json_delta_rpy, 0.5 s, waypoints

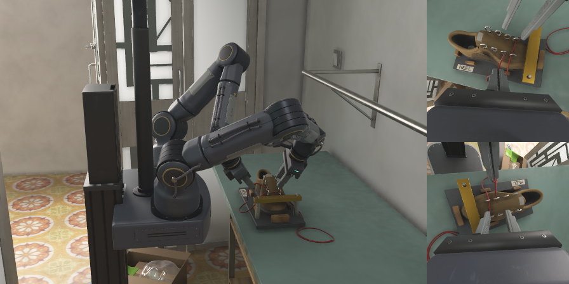R 434 17 918, -30 43 -85, 16 90 40, 34. L 334 40 896, 57 25 -79, 14 -97 -21, 2. Base. Camera -24 -1472 1535, 14 94 -30, 99 -15 0

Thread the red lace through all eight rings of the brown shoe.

{"left": {"position": {"x": 17.1, "y": 0.9, "z": -27.6}, "rotation": {"roll": 0.1, "pitch": 10.9, "yaw": 0.0}, "grip": 0.00}}
